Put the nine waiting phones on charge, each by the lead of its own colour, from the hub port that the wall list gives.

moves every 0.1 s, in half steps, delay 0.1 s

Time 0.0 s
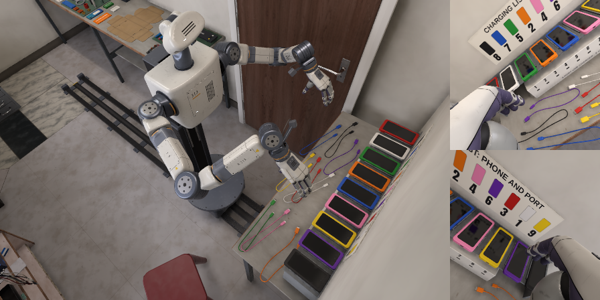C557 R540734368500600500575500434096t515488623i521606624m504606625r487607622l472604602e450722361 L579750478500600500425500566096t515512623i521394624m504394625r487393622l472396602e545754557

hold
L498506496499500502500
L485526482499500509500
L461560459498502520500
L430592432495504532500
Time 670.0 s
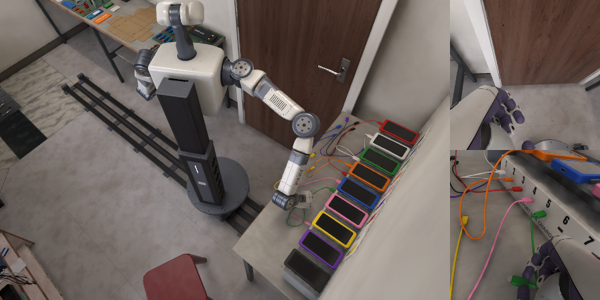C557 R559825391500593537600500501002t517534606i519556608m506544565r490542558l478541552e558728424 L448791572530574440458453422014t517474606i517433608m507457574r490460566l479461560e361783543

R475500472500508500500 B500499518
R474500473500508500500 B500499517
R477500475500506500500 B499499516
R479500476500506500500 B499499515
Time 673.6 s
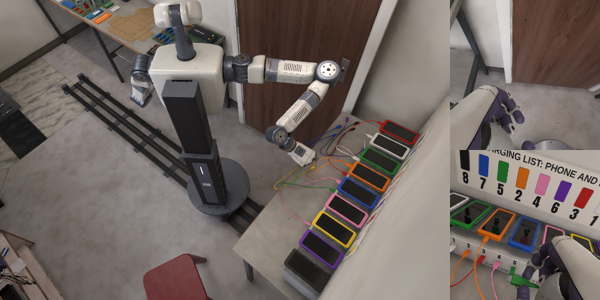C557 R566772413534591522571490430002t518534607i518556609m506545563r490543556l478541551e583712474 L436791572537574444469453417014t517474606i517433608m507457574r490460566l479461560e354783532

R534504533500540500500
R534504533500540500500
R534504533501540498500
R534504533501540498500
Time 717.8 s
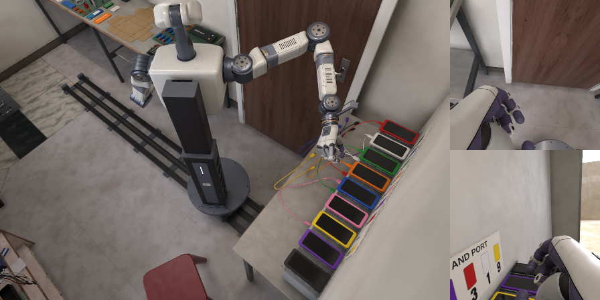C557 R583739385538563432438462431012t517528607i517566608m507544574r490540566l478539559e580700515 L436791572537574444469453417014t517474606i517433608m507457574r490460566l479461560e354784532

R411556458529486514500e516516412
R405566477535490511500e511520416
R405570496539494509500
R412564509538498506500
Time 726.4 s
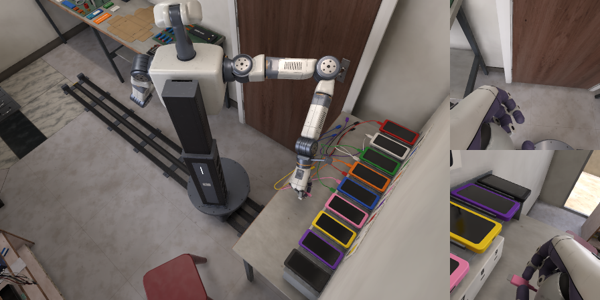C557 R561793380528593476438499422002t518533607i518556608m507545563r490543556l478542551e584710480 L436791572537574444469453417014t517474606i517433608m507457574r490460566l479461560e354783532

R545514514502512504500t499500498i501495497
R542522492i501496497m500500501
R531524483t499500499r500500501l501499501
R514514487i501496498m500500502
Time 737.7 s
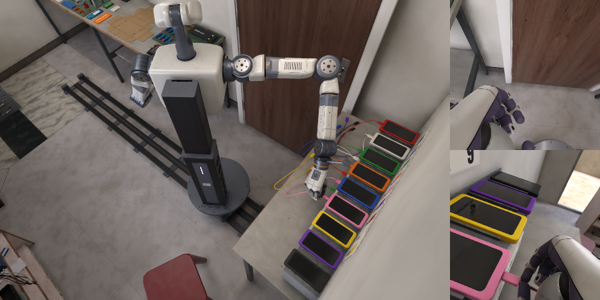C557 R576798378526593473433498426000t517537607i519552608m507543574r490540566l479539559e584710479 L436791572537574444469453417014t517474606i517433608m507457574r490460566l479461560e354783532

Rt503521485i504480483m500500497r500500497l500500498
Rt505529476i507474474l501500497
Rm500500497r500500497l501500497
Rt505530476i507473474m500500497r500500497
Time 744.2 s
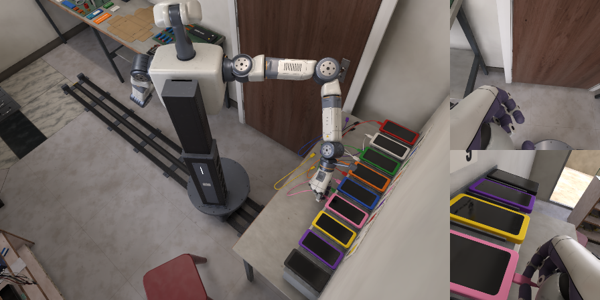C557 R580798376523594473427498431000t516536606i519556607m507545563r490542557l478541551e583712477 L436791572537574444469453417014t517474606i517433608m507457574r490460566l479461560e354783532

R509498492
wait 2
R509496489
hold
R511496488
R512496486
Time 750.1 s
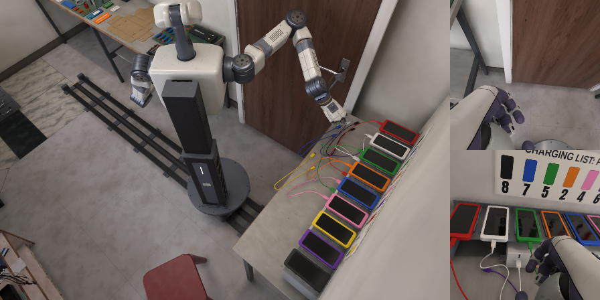C557 R611773466538590521548499413016t517525607i518569608m506543574r490540566l478539560e559703550 L436791572537574444469453417014t517474606i517433608m507457574r490460566l479461560e354783532

R547490575503460499500
R545490574504462498500
R544490576502462497500
R536492562501470498500
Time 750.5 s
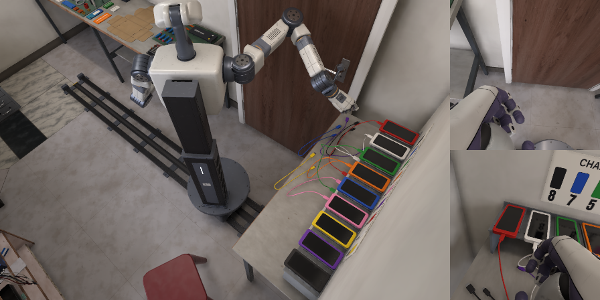C557 R620771482532589532571500429016t517525607i518569608m506543574r490540566l478539560e555703553 L436791572537574444469453417014t517474606i517433608m507457574r490460566l479461560e354783532

R520496534500482500500
hold
hold
hold
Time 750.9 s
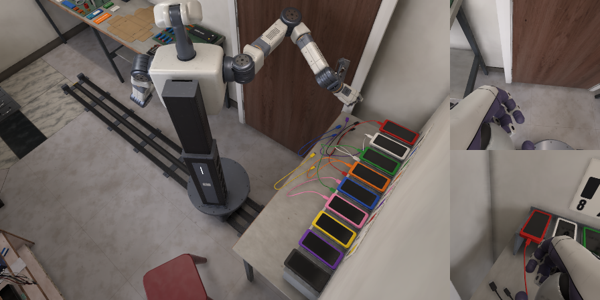C557 R624770491527589536580500440016t517525607i518569608m506543574r490540566l478539560e554704554 L436791572537574444469453417014t517474606i517433608m507457574r490460566l479461560e354783532

hold
R499500502
R501500503 B500500499
R501500505 B500501498
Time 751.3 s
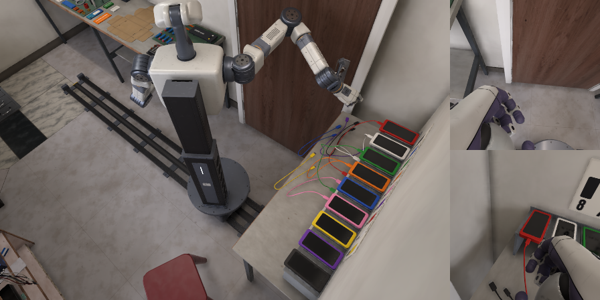C557 R624770491527589536580500440016t517525607i518569608m506543574r490540566l478539560e554704554 L436791572537574444469453417014t517474606i517433608m507457574r490460566l479461560e354783532

R501500510502498501500 B500501496
R502498513 B501501494
R503498515500498500500 B501501493
R503500518500496500500 B501502492
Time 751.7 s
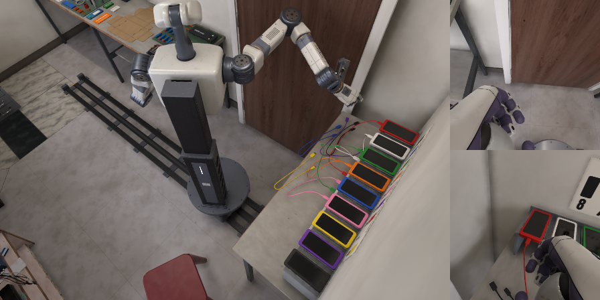C557 R624770491527589537580501440016t517525607i518569608m506543574r490540566l478539560e554703554 L437791572537574444468453418014t517474606i517433608m507457574r490460566l479461560e354783533

R501500522 B501502491
R500500523501496498500 B502502489
R502500529500494500500 B502502488
R504502530500494500500 B502503487
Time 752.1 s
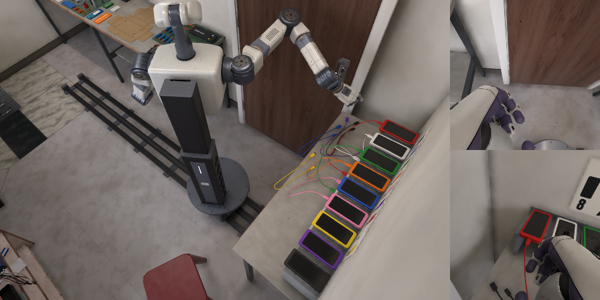C557 R624770491528589537580500440016t517525607i518569608m506543574r490540566l478539560e553703553 L439791573535574443465453418014t517474606i517433608m507457574r490460566l479461560e355783536

R504500533500494500500 B501503486
R503500534500494500500 B502504484
R502500536500494500500 B502504483
R504500541500494500500 B502504483
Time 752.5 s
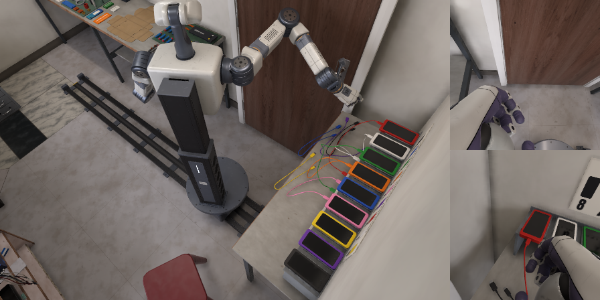C557 R624770491527589537580500440016t517525607i518569608m506543574r490540566l478539560e552702552 L442791574532574441462453420014t517474606i517433608m507457574r490460566l479461560e356783540

R505500544500492500500 B502504482
R506500545500492500500 B503504480
R506500545500492500500e480492514 B503505479
R506500550500492500500e477490517 B502505479
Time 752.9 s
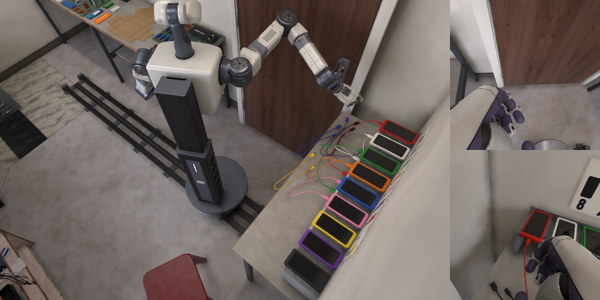C557 R624770491527589537580500440016t517525607i518569608m506543574r490540566l478539560e550702551 L446791575529574440458453422014t517474606i517433608m507457574r490460566l479461560e358783546

R503500550500490500500e476492518 B502505478
R505500551500490500500e475492520 B502505477
R509500553500490500500 B503505477
R508500555500490500500 B503506476
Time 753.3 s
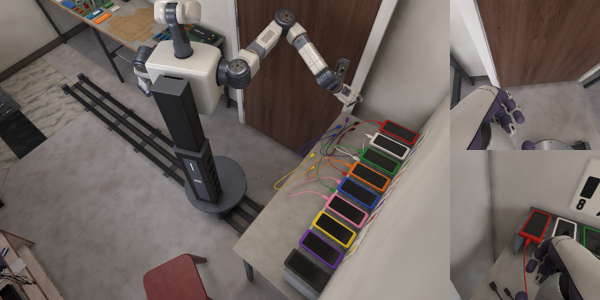C557 R624770491527589537580500440016t517525607i518569608m506543574r490540566l478539560e547700549 L450791575525574438453453425014t517474606i517433608m507457574r490460566l479461560e361784552

R508500558500490500500 B502506476
R507500557500490500500 B502506475
R507500557500490500500 B502506475
R508500558500490500500 B502506475
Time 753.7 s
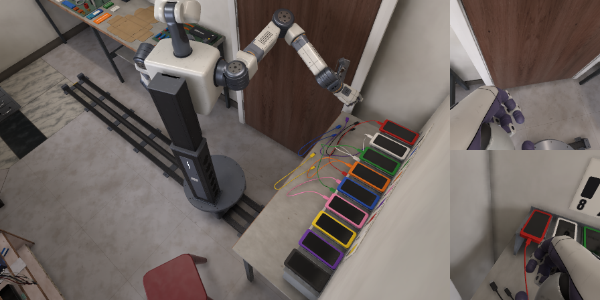C557 R624770491527589537580500440016t517525607i518569608m506543574r490540566l478539560e545700547 L454791576521574436447453429014t517474606i517433608m507457574r490460566l479461560e364784559

R509500561500490500500 B502506474
R508500562500490500500e478490515 B502507474
R507500560500490500500 B502507474
R507500560500490500500 B502507475
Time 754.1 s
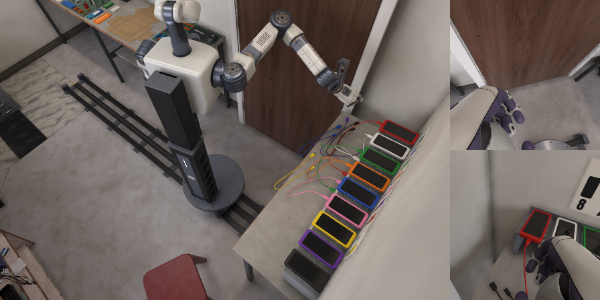C557 R624770491527589537580500440016t517525607i518569608m506543574r490540566l478539560e542699544 L459791576516574435442453433014t517474606i517433608m507457574r490460566l479461560e367783566

R509500561500490500500 B501506475
R510500559500490500500 B501506475
R508500558500490500500 B501506475
R510500559500490500500 B501507475
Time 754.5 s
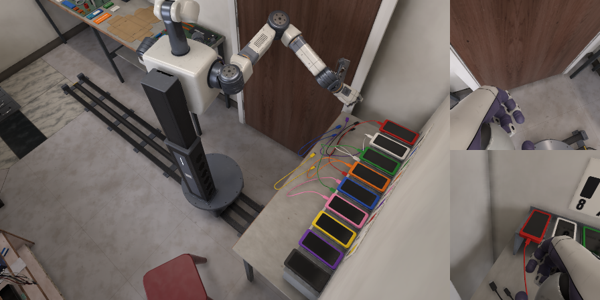C557 R624770491527589537580500440016t517525607i518569608m506543574r490540566l478539560e539698541 L463791576511574434437453437014t517474606i517433608m507457574r490460566l479461560e371783572

R509500561500490500500e480492514 B501506475
R508500558500490500500e480490514 B501506476
R509500556501490498500e480492514 B501506477
R510500552500492500500e484498512 B501506478
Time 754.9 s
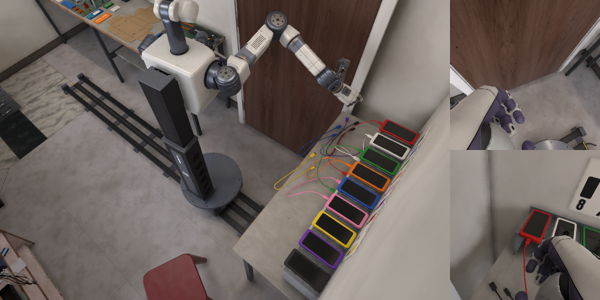C557 R624770491527589536580500440016t517525607i518569608m506543574r490540566l478539560e536697538 L467791575506574433433453442014t517474606i517433608m507457574r490460566l479461560e375783578

R509500553500492500500e484496512 B500506478
R507500552500492500500 B500505479
R505498547500492500500 B501505480
R509500549500492500500 B500505480
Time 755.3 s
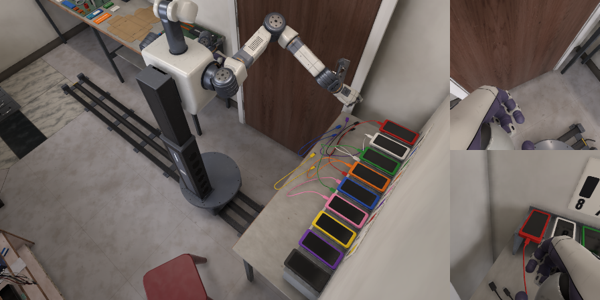C557 R624770491528589537580500440016t517525607i518569608m506543574r490540566l478539560e534696535 L471791573502574433430453446014t517474606i517433608m507457574r490460566l479461560e379784583

R509502544500492500500 B500505481
R507500541500492500500 B500504483
R507500541500494500500 B500504484
R506500538500494500500 B500504485
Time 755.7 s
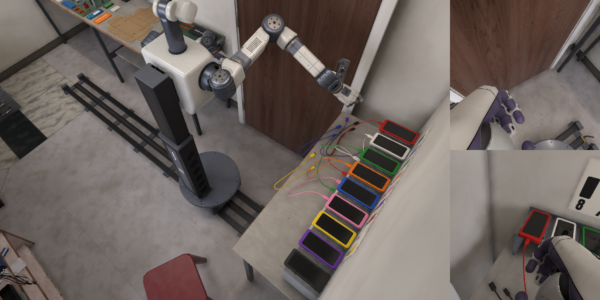C557 R624770490527589536580500440016t517525607i518569608m506543574r490540566l478539560e532696533 L474791572498574433427453450014t517474606i517433608m507457574r490460566l479461560e383783587

R506500534500494500500 B500504486
R505500531500494500500 B500503487
R505500528 B500503488
R505500524500496500500 B499502490
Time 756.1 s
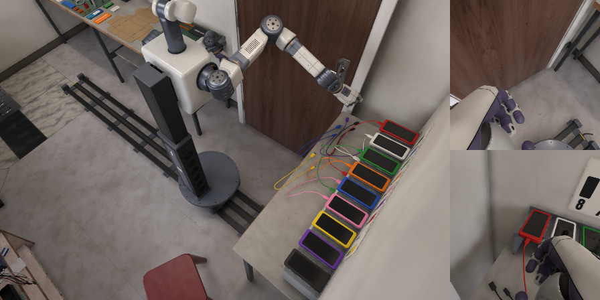C557 R624770490527589536580500440016t517525607i518569608m506543574r490540566l478539560e530696531 L476791571495574433425453454014t517474606i517433608m507457574r490460566l479461560e386783590

R504500521 B500502492
R503498518500496500500 B500502493
R504500516 B500502493
R502500513 B500501495
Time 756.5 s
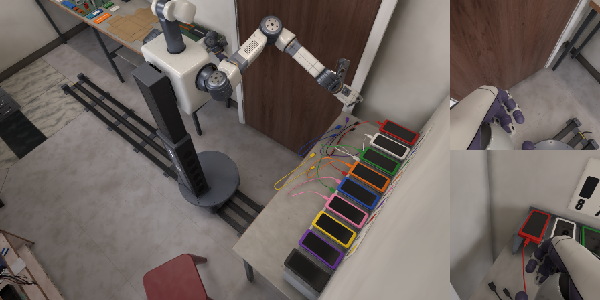C557 R624770490527589536580500440016t517525607i518569608m506543574r490540566l478539560e530695530 L477791570494574433424453455014t517474606i517433608m507457574r490460566l479461560e387783591

R502500508 B500501497
R501500505500498500500 B500500498
hold
hold
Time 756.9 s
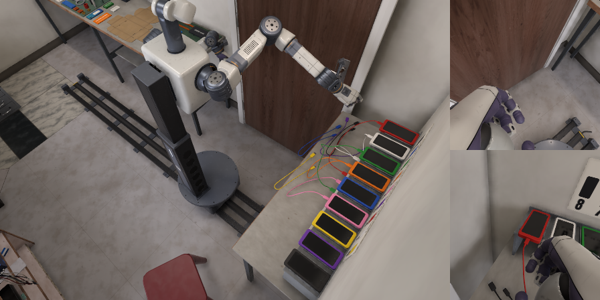C557 R624770490527589536580500440016t517525607i518569608m506543574r490540566l478539560e529695529 L477791570493574433423453456014t517474606i517433608m507457574r490460566l479461560e388783592

hold
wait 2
R500498500 L500506500
Re498502499 L500514500e500514500
Re496504500 L500524500e502526501
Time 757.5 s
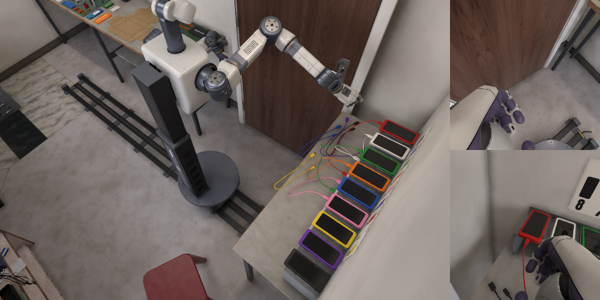C557 R624770490527589536580500440016t517525607i518569608m506543574r490540566l478539560e529695529 L477791570493574433423453456014t517474606i517433608m507457574r490460566l479461560e388784591

Re494508499 L500528500e502534501
Re492506498 L500532500e502536501
Re492508498 L500538500e502538501
Re492510498 L500540500e500540500
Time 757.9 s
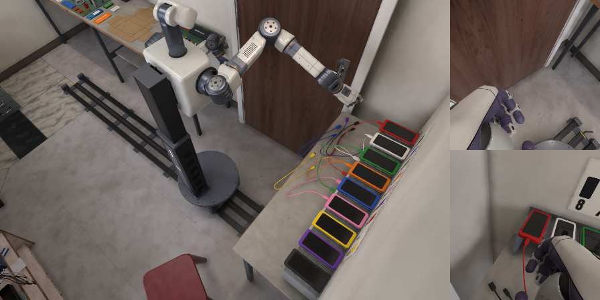C557 R624770490527589536580500440016t517525607i518569608m506543574r490540566l478539560e528697529 L477797570493574433423453456014t517474606i517433608m507457574r490460566l479461560e388790591

Re492512498 L500538500e500540500
Re493512496 L500536500e500536500
Re493510496 L500532500e500532500
Re495508497 L500524500e500524500
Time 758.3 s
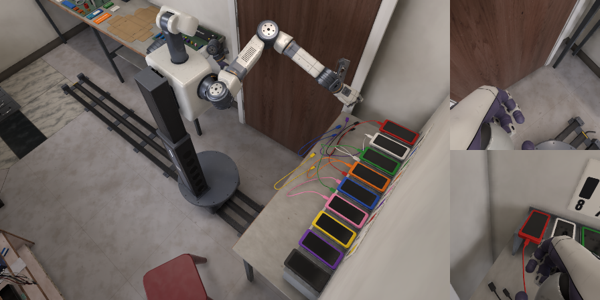C557 R624770490527589536580500440016t517525607i518569608m506543574r490540566l478539560e527699528 L477805570493574433423453456014t517474606i517433608m507457574r490460566l479461560e388798591

R500502500 L500516500e500518500
R500502500 L500508500
hold
hold
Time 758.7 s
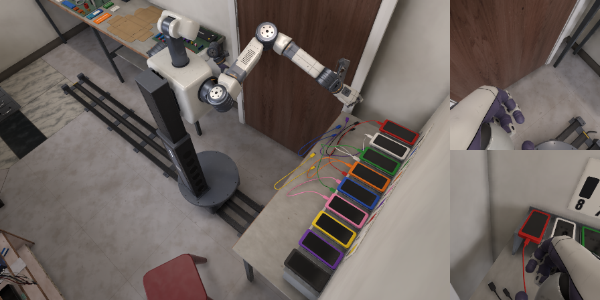C557 R624770490527589536580500440016t517525607i518569608m506543574r490540566l478539560e526701528 L477809570493574433423453456014t517474606i517433608m507457574r490460566l479461560e388802592

hold
hold
Re498532515
Re497572529
Re495592532
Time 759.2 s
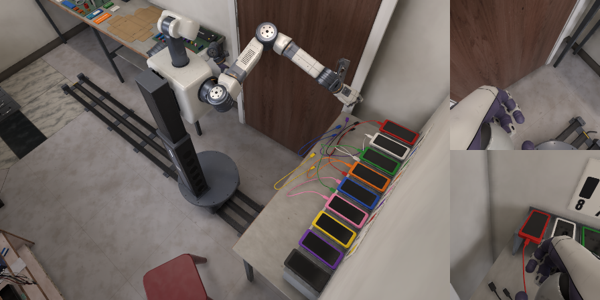C557 R624770490527589536580500440016t517525607i518569608m506543574r490540566l478539560e526703529 L477809570493574433423453456014t517474606i517433608m507457574r490460566l479461560e388802591

Re497602526
R500500500e496604519
Re500604507 Le500500500
Re501602498
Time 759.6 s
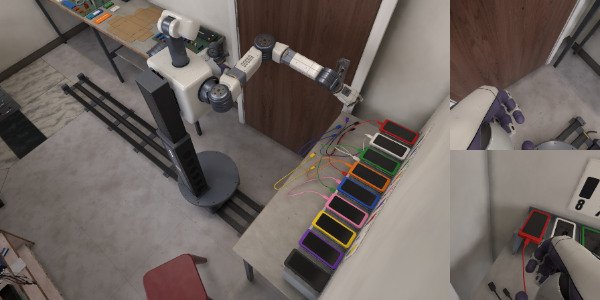C557 R624770490527589536580500440016t517525607i518569608m506543574r490540566l478539560e525723534 L477809570493574433423453456014t517474606i517433608m507457574r490460566l479461560e388802592

Re502602489
Re506600478
Re506600469
Re507600460
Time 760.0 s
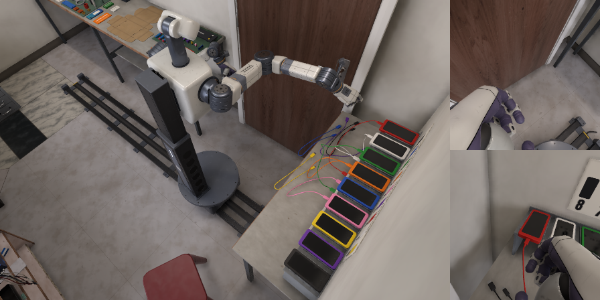C557 R624770490527589536580500440016t517525607i518569608m506543574r490540566l478539560e525744533 L477809570493574433423453456014t517474606i517433608m507457574r490460566l479461560e388802592

Re508590454
Re510588443
Re512582435
Re512576426
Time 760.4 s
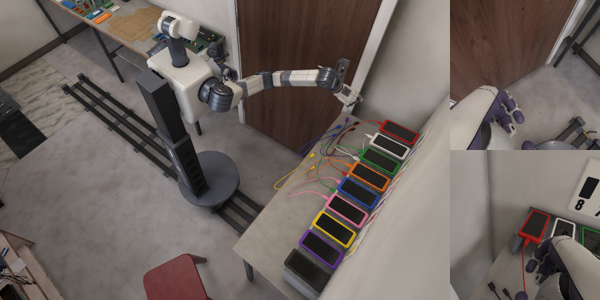C557 R624770490527589536580500440016t517525607i518569608m506543574r490540566l478539560e527764523 L477809570493574433423453456014t517474606i517433608m507457574r490460566l479461560e388802592

Re514570420
Re512552431
hold
hold
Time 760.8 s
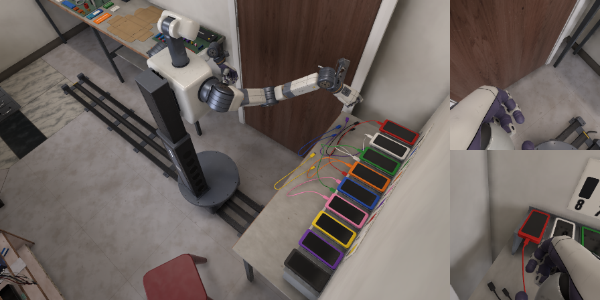C557 R624770490527589536580500440016t517525607i518569608m506543574r490540566l478539560e529778508 L477809570493574433423453456014t517474606i517433608m507457574r490460566l479461560e388802592

hold
hold
R513536514500496500500e494530466
R525572528500492500500e488556436
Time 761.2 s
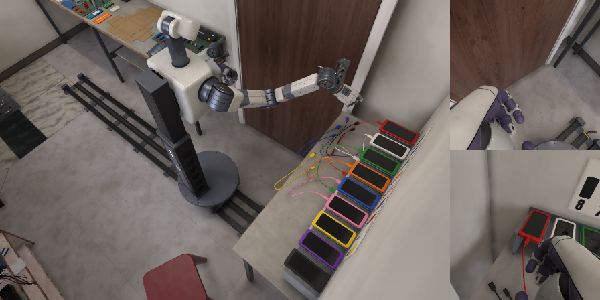C557 R624770490527589536580500440016t517525607i518569608m506543574r490540566l478539560e529779507 L477809570493574433423453456014t517474606i517433608m507457574r490460566l479461560e388802592

R533600535500492500500e486562420
R535600536501492498500e487550421
R531604534501492498500e488542424
R524608530502494501500e484532447
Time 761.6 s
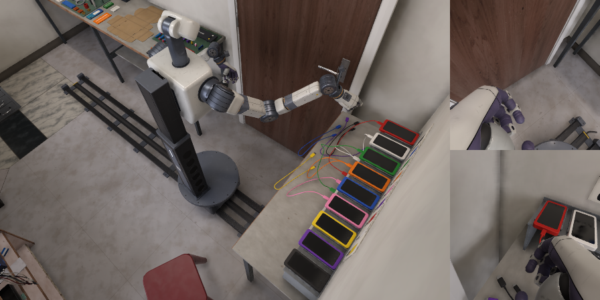C557 R630787497525589537583500444016t517525607i518569608m506543574r490540566l478539560e527789493 L477809570493574433423453456014t517474606i517433608m507457574r490460566l479461560e388802592

R517612526502496501500
R514608524
R509598521e480518491
R505578515e489514475
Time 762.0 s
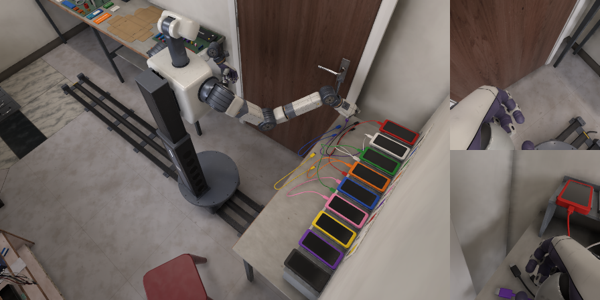C557 R634809503523589539585501447016t517525607i518569608m506543574r490540566l478539560e524795486 L477809570493574433423453456014t517474606i517433608m507457574r490460566l479461560e388802592

R503544506e495508476
R502516501
hold
hold
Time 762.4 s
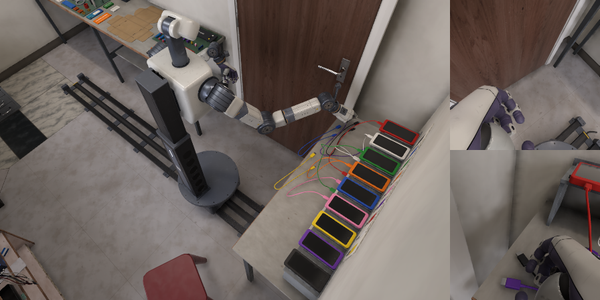C557 R635820505524589539585500447016t517525607i518569608m506543574r490540566l478539560e523796483 L477809570493574433423453456014t517474606i517433608m507457574r490460566l479461560e388802592

R514524503
R528548504498500499500
R528556504
R517548503
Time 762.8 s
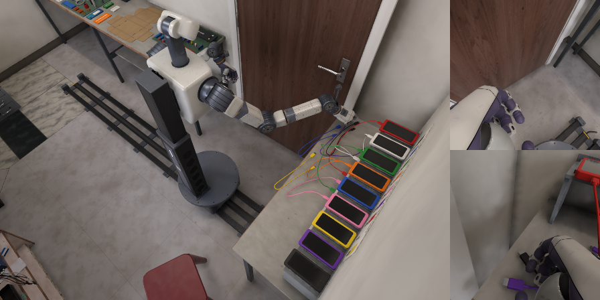C557 R638825505524589538585500447016t517525607i518569608m506543574r490540566l478539560e524795483 L477809570493574433423453456014t517474606i517433608m507457574r490460566l479461560e388802592

R508536502
R502524501
R500512500
Ri499501500
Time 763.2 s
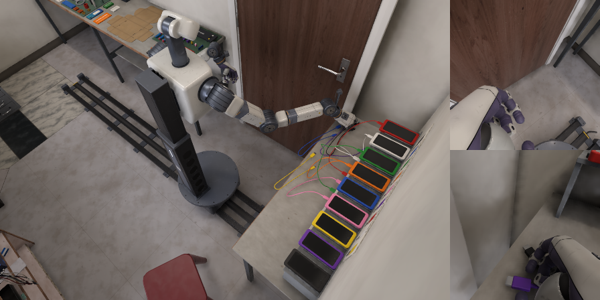C557 R640832506525589538585499447015t517525607i518568607m506543574r490540566l478539560e526794483 L477809570493574433423453456014t517474606i517433608m507457574r490460566l479461560e388802592

hold
hold
Rt500505500i500496501
hold
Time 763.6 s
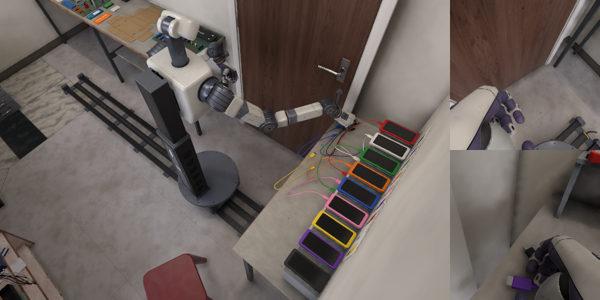C557 R640832506525589538585498447015t517525607i517568607m506543574r490540566l478539560e526794483 L477809570493574433423453456014t517474606i517433608m507457574r490460566l479461560e388802592

hold
Rt500502500i500495500
Ri500495500
Rt500502500i500495500
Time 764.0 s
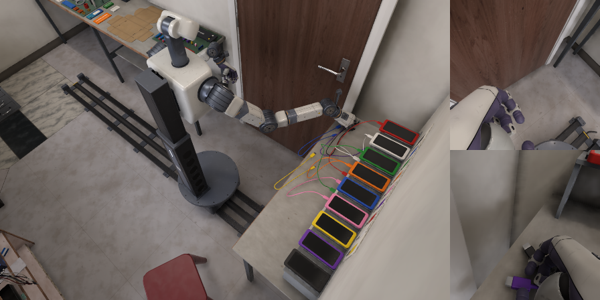C557 R640832506525589538585498447008t517530607i518564608m506543574r490540566l478539560e526794483 L477809570493574433423454456014t517474606i517433608m507457574r490460566l479461560e388802592

Rt500503500i500496501
Rt500501500i500500501
Rt500502499i500497499m500500499
Rt500506497i501493497m500500497r500500497l501500498
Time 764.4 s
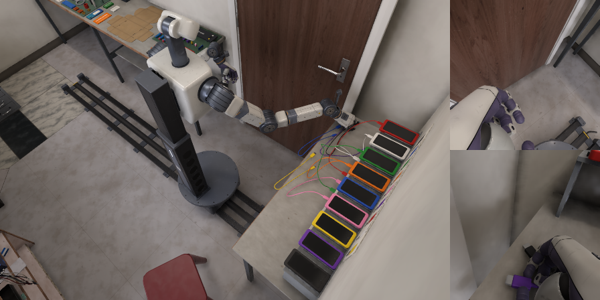C557 R640833506525589538585499447005t518532607i518560608m506543574r490540566l478539560e526794483 L477809570493574433423453456014t517474606i517433608m507457574r490460566l479461560e388802592

Rt501508496i502491495
R498498499i502491496m500500497r500500497l501501497
R498492499m500500497r500500497l501500497
R500482500m500500497l501500497
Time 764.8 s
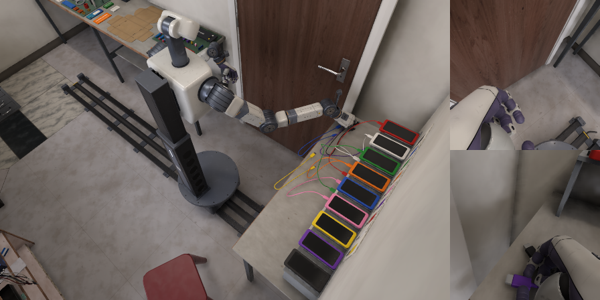C557 R640833506524589538585499447004t518532606i519559608m506543571r490540563l479539557e526794483 L477809570493574433423453456014t517474606i517433608m507457574r490460566l479461560e388802592

R500474500m500500497r500500497l500500498
R500464500t500508496m500500497r500500497l500500498
R500462500
R502472501m500500497r499501498l500501498
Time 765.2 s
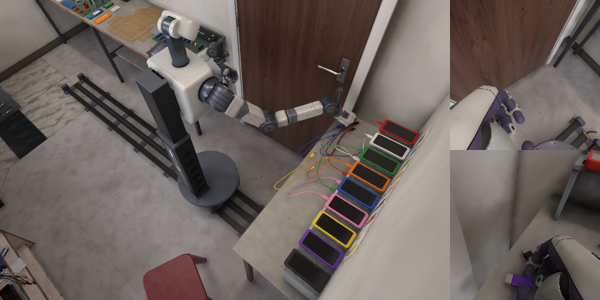C557 R640828506524589538585500447004t519533606i519559608m506543567r491540560l479539554e526794483 L477809570493574433423453456014t517474606i517433608m507457574r490460566l479461560e388802592

hold
hold
Rm500501498r500501499l500501499
R498496499
R490468494500504500500
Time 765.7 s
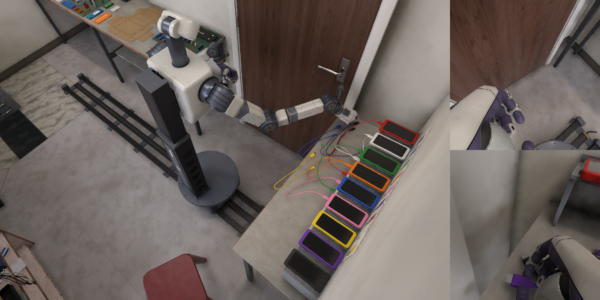C557 R640825506524589538585499447004t519533606i519559608m506544564r490541558l478541552e526793483 L477809570493574433423453456014t517474606i517433608m507457574r490460566l479461560e388802592

R483440490500508500500m500501499r500501499l500501499
R480422486500512500500
R477422487500512500500
R477422484500512500500
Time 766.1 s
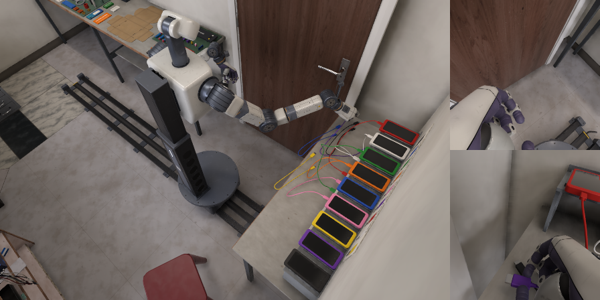C557 R637812503527589537581499442005t519533606i519559608m506545562r490542556l478542551e525794485 L477809570493574433423453456014t517474606i517433608m507457574r490460566l479461560e388802592

R477422484498512499500
R475424483497510498500
R471424483497510498500
R470426480498510496500e504496500
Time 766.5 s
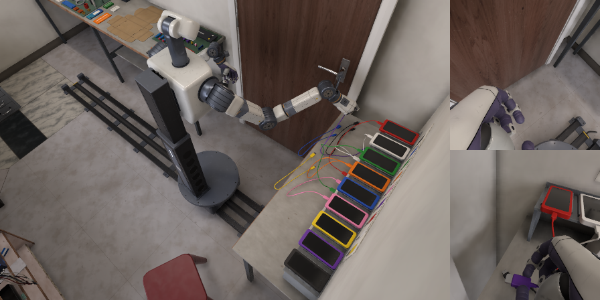C557 R632798500530589534577498436005t519533606i519559608m506545562r490542556l478542551e525793487 L477809570493574433423453456014t517474606i517433608m507457574r490460566l479461560e388802592

R470428480496510495500
R466430478494510494500
R465428477494510494500
R464428479492510493500
